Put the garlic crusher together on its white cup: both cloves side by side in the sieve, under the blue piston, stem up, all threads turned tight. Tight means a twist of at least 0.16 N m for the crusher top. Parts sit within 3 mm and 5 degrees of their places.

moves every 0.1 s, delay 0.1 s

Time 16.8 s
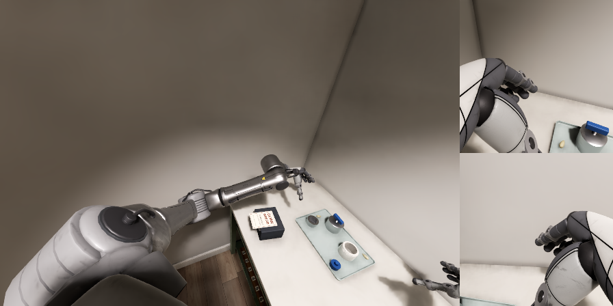C536 R649640290484572568597500523104t509490633i525612635m507613635r489613631e618615162 L589639369551577462437503422104t509510633i525388635m506387635r489387631e466624337

hold
L498499499500500500500
hold
hold
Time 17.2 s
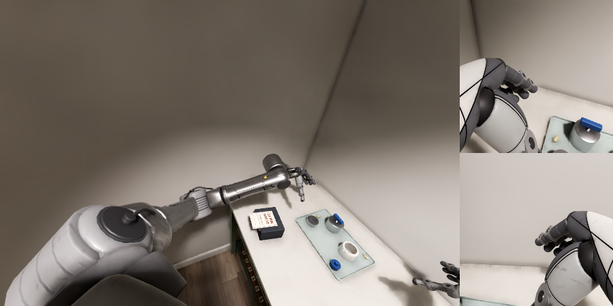C536 R649640290484572568597500523104t509490633i525612635m507613635r489613631e618615162 L589639368550576459438500422104t509510633i525388635m506387635r489387631e466624337

hold
hold
L498498500
L497497500
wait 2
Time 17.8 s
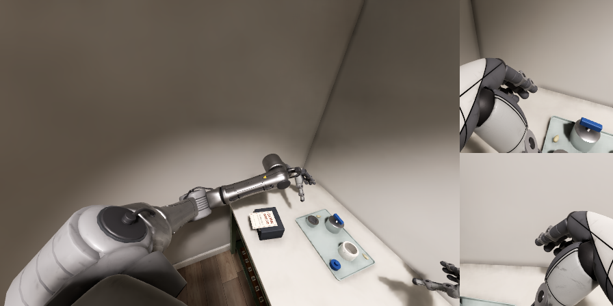C536 R649640290484572568597500523104t509490633i525612635m507613635r489613631e618615162 L589639368551576460438500422104t509510633i525388635m506387635r489387631e466624337

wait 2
Ri498500500m499490500r500496501
Ri495500500m498463491r499475498
Ri493500500m499442467r499439478
Ri494500499m501451451r500438450
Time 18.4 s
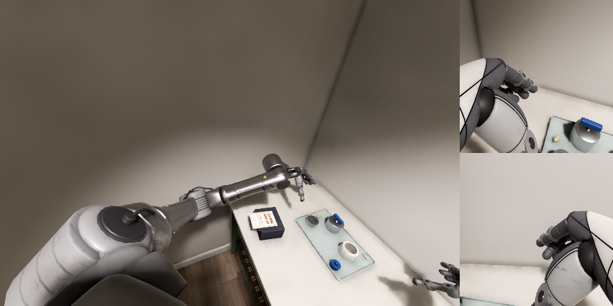C536 R649640290484572568597500523086t509490633i520612635m505572623r487580627e618615162 L589639368550576460438500422104t509510633i525388635m506387635r489387631e466624337

Rm501475461r502464446
Rm501494483r502491465
Rr501501489
Rm500500495r500500496
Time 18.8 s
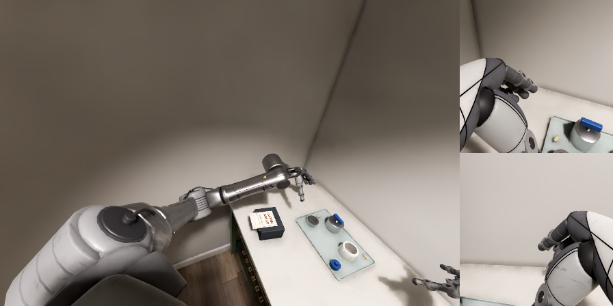C536 R649640290484572568597500523071t509490633i517608636m506548586r489543573e618615162 L589639368550576460438500422104t509510633i525388635m506387635r489387631e466624337

hold
Li498500500m499510500r500504501
Li496500500m499536492r499525499
Li493500500m499557468r499561478
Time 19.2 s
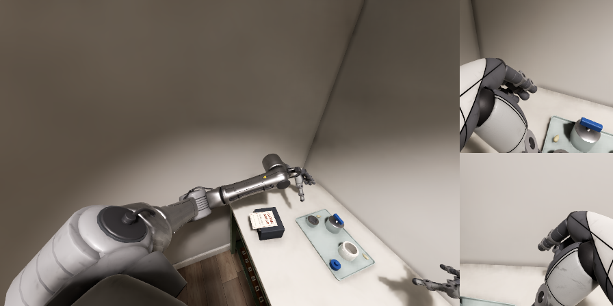C536 R649640290484572568597500523071t509490633i517608636m506548581r489543572e618615162 L589639368550576460438500422098t509510633i523388635m506403634r488396632e466624337

Li494500500m501550452r500562450
Li498500500m500524460r502536445
Li498500500m500507478r502509465
Lm501502493r501499489
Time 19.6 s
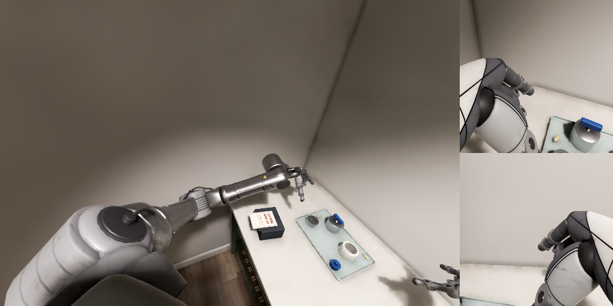C536 R649640290484572568597500523071t509490633i517608636m506548581r489543572e618615162 L589639368551576460438500422074t509510633i518388634m506451584r489457575e466624337

Lm501501496r500500496
R500501502t501504501i500501500 L499502499t500496501i499502501
R503506508501497500500t501508501i499497500 L501511496500499500500t501493501i499506501m500500498
R506513516501494500500t502510501i500494500 L504522494500497500500t502490500i500509501
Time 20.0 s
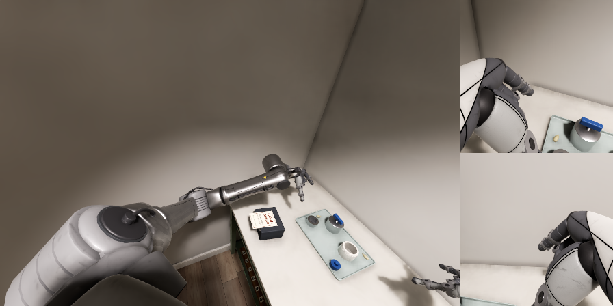C536 R650640291484571568597500523069t509492634i517608636m506548581r489543572e619615163 L589640368551576460438500422070t509508634i516390635m507452581r489457572e466624337

R510519523501492500500t502510500i500491500 L506531492500496500500t502490500i500508500
R512522525502490501500t502509500i500491499 L507538491500496500500t501491500i500504499
R511520523502491501500t502509497i500490496e513495522 L507539490500496500500t501491500i500503498
R508514517501493500500t502509493i500490492e511495519 L506536490500496500500t501496500i500504499
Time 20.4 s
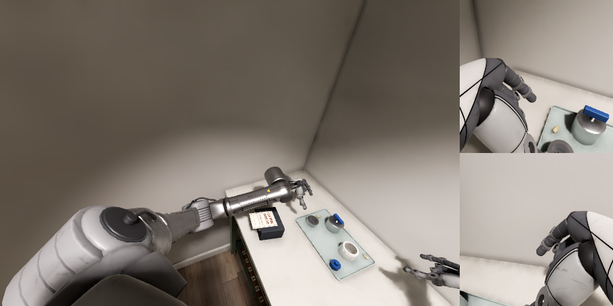C536 R655650302473569567593500537047t511507634i516593635m506548581r489543572e623615172 L592657364553576462443499418050t511494634i516402636m507453580r489457571e470632327

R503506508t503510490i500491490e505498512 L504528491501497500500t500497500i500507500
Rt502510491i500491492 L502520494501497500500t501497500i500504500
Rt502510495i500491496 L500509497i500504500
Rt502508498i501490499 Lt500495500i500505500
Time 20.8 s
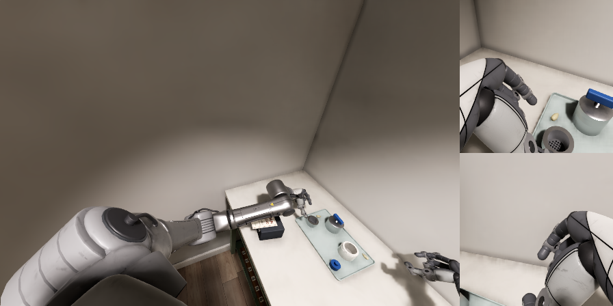C536 R656652304471569566592500540027t515520623i516581624m506548581r489543572e624614174 L594666362554577465446500416043t512489634i516408636m507453580r489457571e472636322

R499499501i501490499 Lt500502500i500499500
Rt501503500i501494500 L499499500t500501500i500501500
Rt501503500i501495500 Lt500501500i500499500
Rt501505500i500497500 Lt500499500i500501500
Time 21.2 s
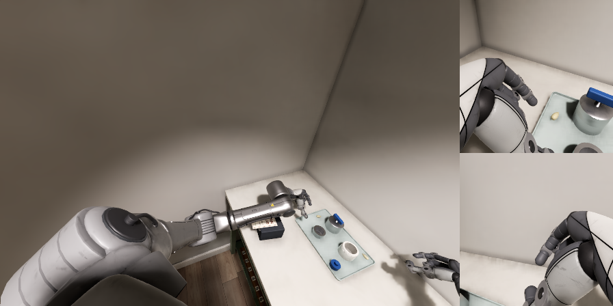C536 R656652304471569566592500540017t516526622i518572624m506547580r489543572e624615174 L594666362554577465446500416042t512489634i516410636m507453580r489457571e472636321

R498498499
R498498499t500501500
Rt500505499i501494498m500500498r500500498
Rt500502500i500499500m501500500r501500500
